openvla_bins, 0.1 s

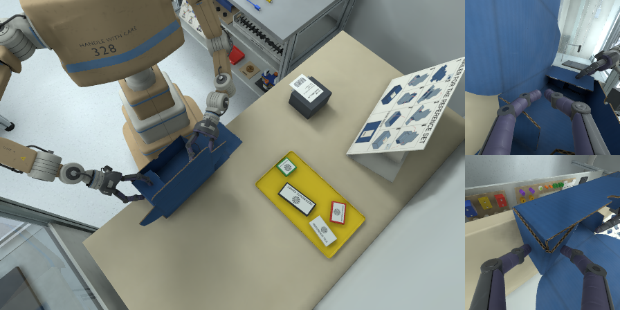R -307 127 1026, 77 30 56, 55 -77 -34, 47, tips 0 -27 146, 0 37 147. L -131 18 1042, -33 92 -21, -93 -35 -7, 3, tips 0 11 147, 0 -10 147. Base. Camera 1860, -1 -37 -93

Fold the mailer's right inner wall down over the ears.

129 129 131 126 108 129 53 128 128 128 128 128 128 128 128 128 128 128 128 11 128 128 128 128 128 128 128 128 128
